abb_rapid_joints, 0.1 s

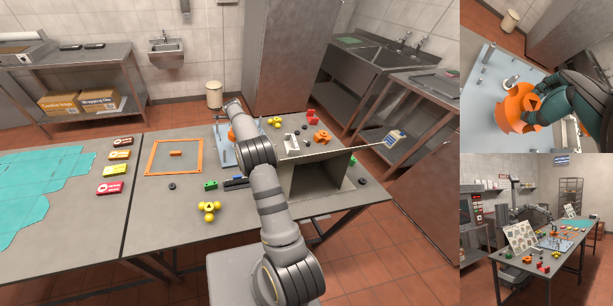R joints -8 52 -13 57 -14 41 41, 688 -27 150, 0 -1 -100, 87 -50 0, 33, tips 13 16 104, 18 61 105, 3 61 105. Torso joints 592. Base. Head -12 47. Camera 19 143 714, 67 -14 -73, -20 -98 0
MoveAbsJ [-8.3,51.5,-12.8,57.0,-14.4,41.2,41.1], vmax, fine, tool0;
g_MoveTo 33.0;
Set_thumb [12.7,15.5,104.3];
Set_index [17.6,61.1,105.1];
Set_middle [3.0,61.3,105.3];
Set_torso [591.5];
Set_base [0.0,0.0,0.0];
Set_head [-11.5,46.9];

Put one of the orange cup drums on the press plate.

MoveAbsJ [-8.3,52.3,-12.8,57.8,-14.5,39.6,41.3], vmax, fine, tool0;
g_MoveTo 18.1;
Set_thumb [13.1,29.4,101.4];
Set_index [17.9,52.9,104.0];
Set_middle [3.3,56.0,103.9];
Set_base [0.0,0.1,0.0];
